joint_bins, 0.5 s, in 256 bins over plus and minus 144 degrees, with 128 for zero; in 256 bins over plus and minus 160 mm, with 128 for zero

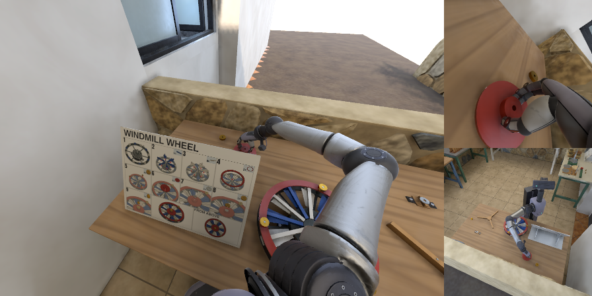R joints 120 74 45 86 -60 -41 -34, 525 -355 18, 0 0 -100, 86 50 0, 31, tips 13 17 104, 20 60 105, 5 60 105, -8 34 48. Torso joints 685. Base. Head -26 46. Camera 123 -38 540, 63 -30 -72, -43 -90 0

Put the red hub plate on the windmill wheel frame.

135 129 129 129 126 121 132 51 128 128 128 128 128 128 128 128 128 127 129 127 128 128 128 128 128 128
